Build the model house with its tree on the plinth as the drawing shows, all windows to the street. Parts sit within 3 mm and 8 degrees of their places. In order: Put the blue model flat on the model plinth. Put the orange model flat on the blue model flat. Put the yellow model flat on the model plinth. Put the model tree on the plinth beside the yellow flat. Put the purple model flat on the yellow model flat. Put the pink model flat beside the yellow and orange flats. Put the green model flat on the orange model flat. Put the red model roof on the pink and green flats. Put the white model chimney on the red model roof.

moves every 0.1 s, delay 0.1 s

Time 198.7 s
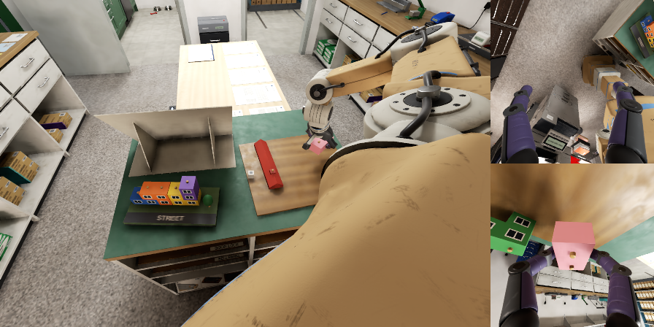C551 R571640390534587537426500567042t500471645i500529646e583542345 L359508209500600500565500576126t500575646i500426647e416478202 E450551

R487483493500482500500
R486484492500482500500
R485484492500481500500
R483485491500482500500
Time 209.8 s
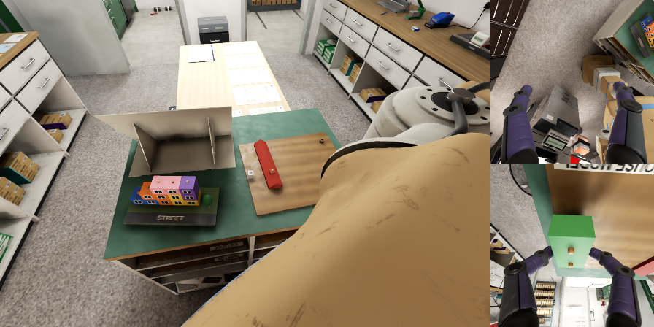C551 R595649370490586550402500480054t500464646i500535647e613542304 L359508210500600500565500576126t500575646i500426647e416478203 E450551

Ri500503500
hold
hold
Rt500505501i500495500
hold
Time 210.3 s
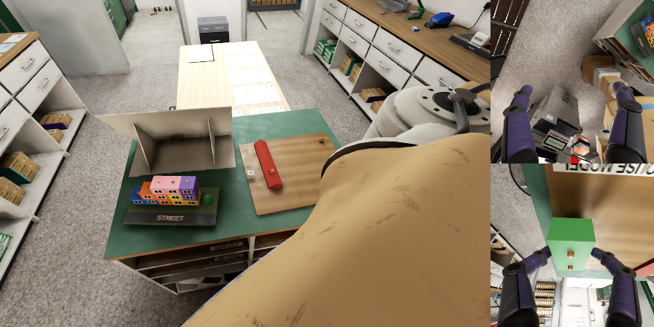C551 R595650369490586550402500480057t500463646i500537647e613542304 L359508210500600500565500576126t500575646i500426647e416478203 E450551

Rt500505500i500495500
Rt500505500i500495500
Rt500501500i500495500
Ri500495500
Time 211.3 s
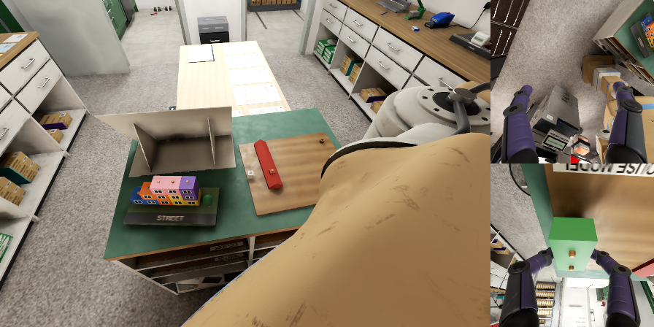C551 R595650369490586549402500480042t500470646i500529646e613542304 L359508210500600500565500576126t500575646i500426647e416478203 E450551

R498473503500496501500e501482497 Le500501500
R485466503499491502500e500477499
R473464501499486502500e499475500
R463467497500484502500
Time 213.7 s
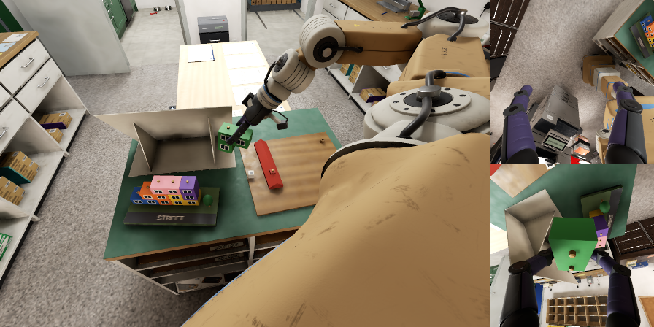C551 R485601359444582508474491404042t500470646i500529646e575541350 L359508209500600500565500576126t500575646i500426647e417478202 E450551

R447492493502493499500e442508521
R448495491503494499500e441507515
R450498490503495499500e442505510 Le497503501
R449501488502495498500
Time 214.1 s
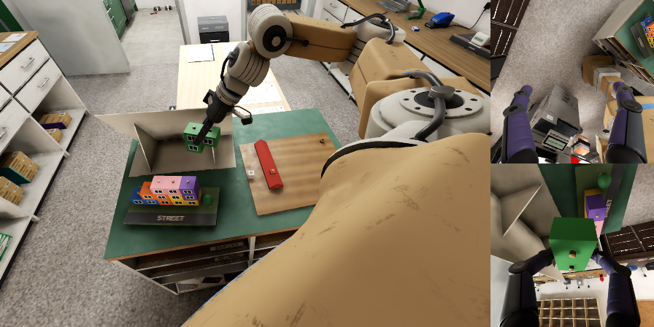C551 R462600356445583504484494401042t500470646i500529646e551545357 L360509209500600500565500576126t500575646i500426647e418478202 E450551

R449505486502496498500
R450509484502497498500
R453513483503497498500
R456518482502497499500
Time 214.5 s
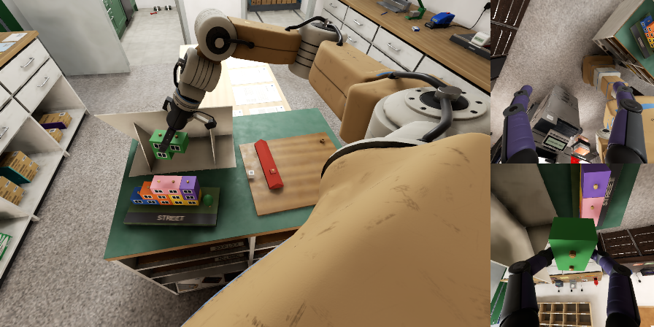C551 R441603350448585503490497401042t500470646i500529646e527546356 L360508209500600500565500576126t500575646i500426647e418478202 E450551

R458522482502497499500
R463527482502498499500
R465531482501497500500
R472530484501497500500
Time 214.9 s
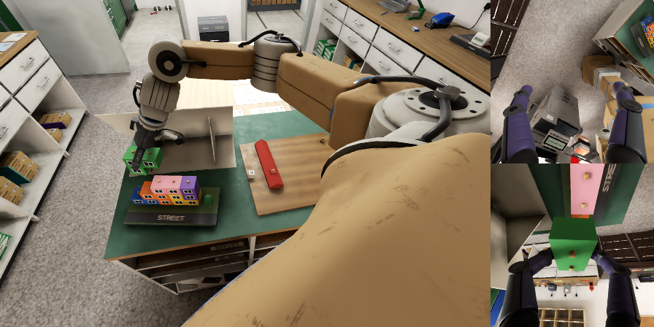C551 R422614343450587502495499400042t500470646i500529646e509551348 L360508209500600500565500576126t500575646i500426647e418478202 E450551

R481525488501498500500
R490515493
R498506498500500501500
hold
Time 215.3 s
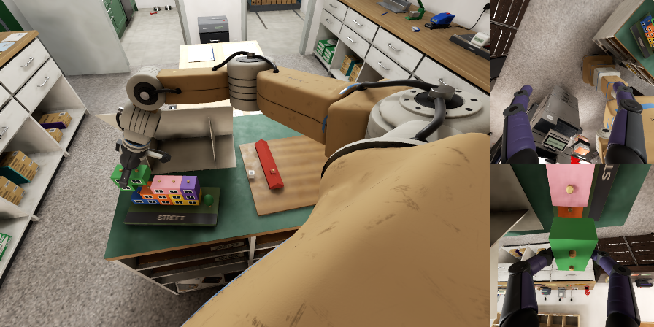C551 R415623339450587501498500400042t500470646i500529646e503554344 L360508209500600500565500576126t500575646i500426647e418478202 E450551

hold
hold
R501499500
hold
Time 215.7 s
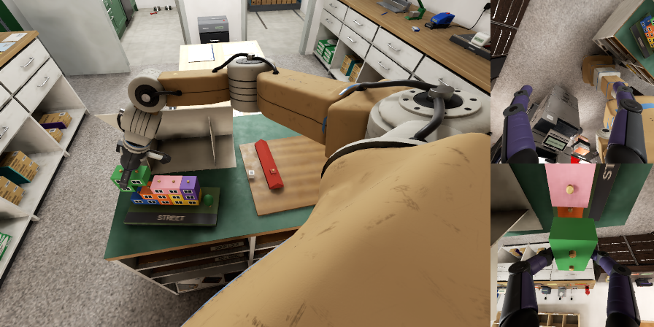C551 R415623339450587501498500400042t500470646i500529646e503555344 L360508209500600500565500576126t500575646i500426647e418478202 E450551

hold
hold
hold
R503498500
hold
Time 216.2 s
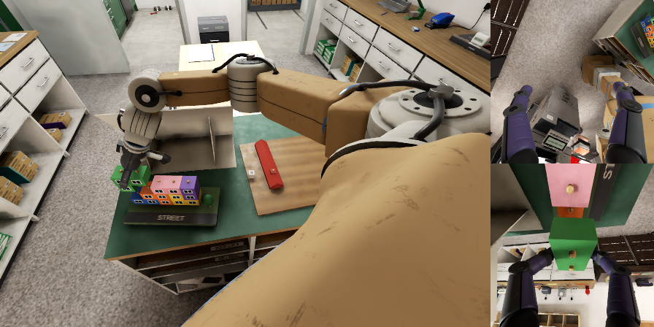C551 R415623339450587501498500400042t500470646i500529646e504555344 L360508209500600500565500576126t500575646i500426647e418478202 E450551

hold
hold
R500505502500500499500
R499512504
R500515503500500499500
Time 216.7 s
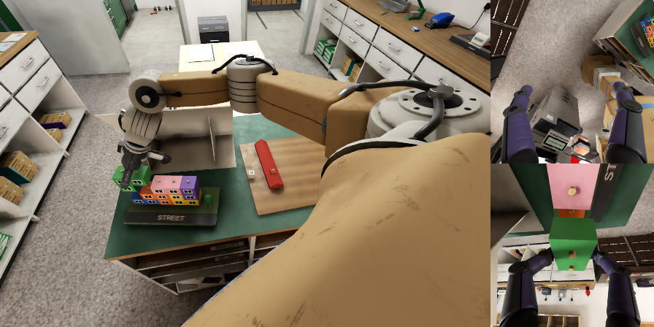C551 R414626340451587501498500400042t500470646i500529646e503556343 L360508209500600500565500576126t500575646i500426647e418478202 E450551

R501515500
R503517499
R505518499
R505515499
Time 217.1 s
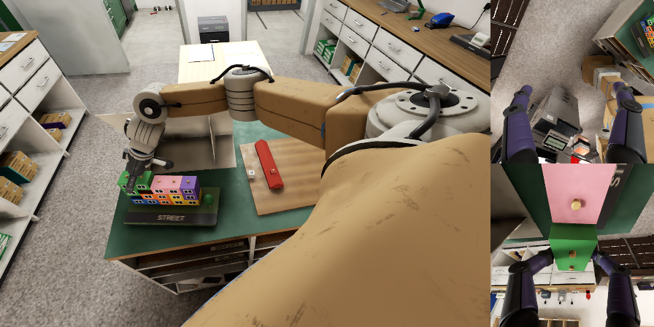C551 R415634340451587501498499400042t500470646i500529646e502560341 L360508209500600500565500576126t500575646i500426647e418478202 E450551

R503511500
R503505499
R503501499
hold
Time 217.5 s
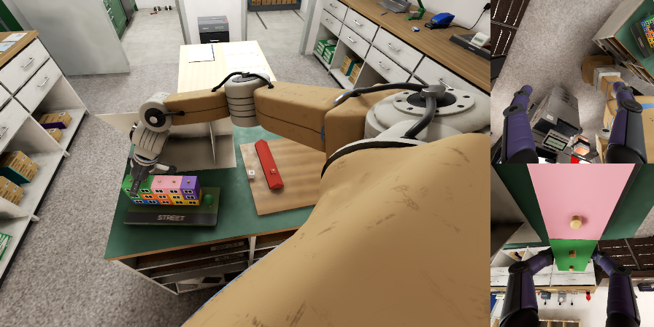C551 R415637340451587501498500400042t500470646i500529646e503561341 L360508209500600500565500576126t500575646i500426647e418478202 E450551

hold
Rt500509498i500487497
Rt500499500i500499500
R503498499t500498500i500502500
R502495499t500496500i500504500
R502484500t500490500i500510500
R504473500500501500500t500483500i500517500
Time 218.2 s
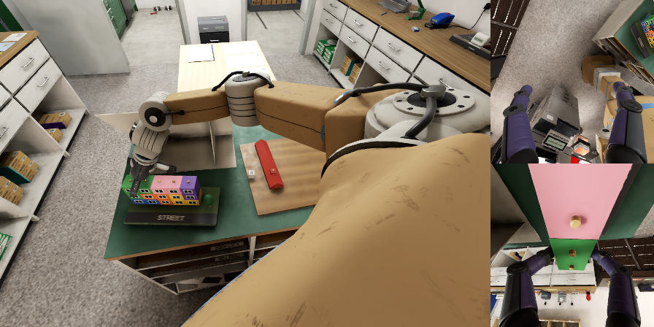C551 R415635340451587501498500400053t500464646i500534647e503560342 L360508209500600500565500576126t500575646i500426647e418478202 E450551

R514468504500507500500t500487500i500514500
R526468508500513500500e520486517
R539476512500517500500
R547485515500518500500
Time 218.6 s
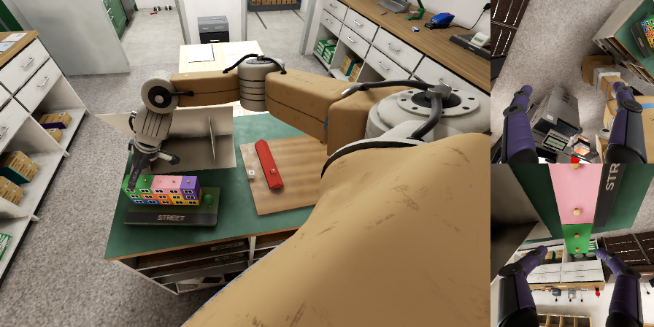C551 R425623344452587509481500402079t500452646i500547647e512555349 L360508209500600500565500576126t500575646i500426647e418478202 E450551

R551491518500518500500
R551495518500518500500
R553498518500518499500
R553500518500518499500
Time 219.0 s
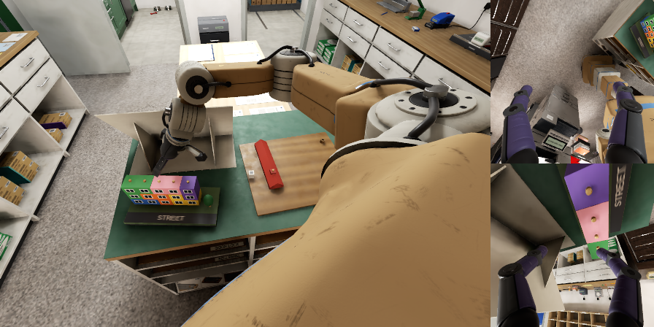C551 R447620352455587522456500410079t500452646i500548647e528555354 L360508209500600500565500576126t500575646i500426647e418478202 E450551

R553502518500518499500
R552504517500517500500
R552505518500517500500
R552507518499517499500
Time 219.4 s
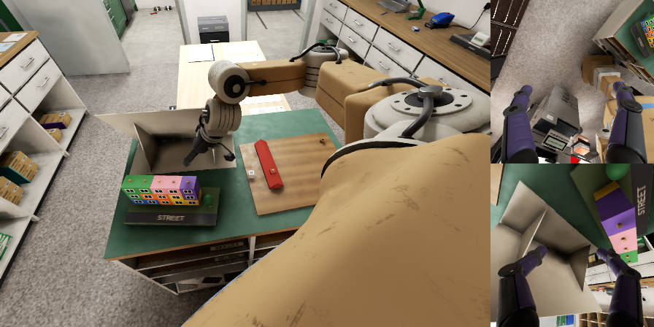C551 R469622360462586533434500425079t500452646i500548647e545555356 L360508209500600500565500576126t500575646i500426647e417478202 E450551

R551508517500517499500
R552510518500517500500
R550512517500516500500
R549513517500516500500
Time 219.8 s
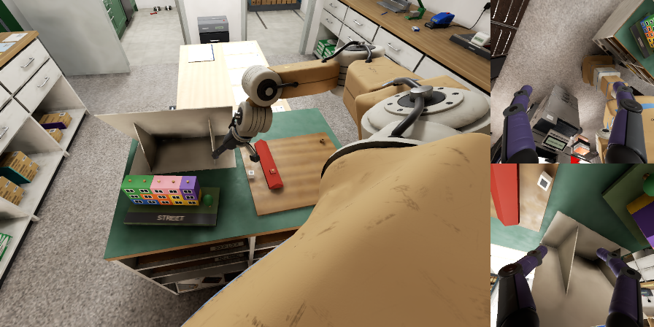C551 R491627368471587541418500443079t500452646i500548647e561553354 L360508209500600500565500576126t500575646i500426647e417478202 E450551

R549516517501516500500
R547519516501516500500
R545522515500516500500
R542525514500515500500
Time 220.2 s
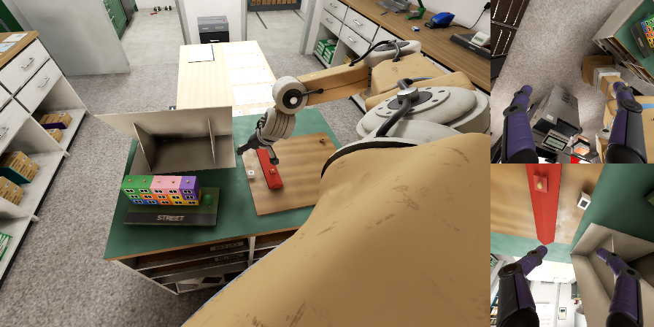C551 R512636376482587547406500465079t500452646i500548647e574550350 L360508209500600500565500576126t500575646i500426647e417478202 E450551

R533526511500512500500
R523523507501509500500
R512513503501505500500
R505504500
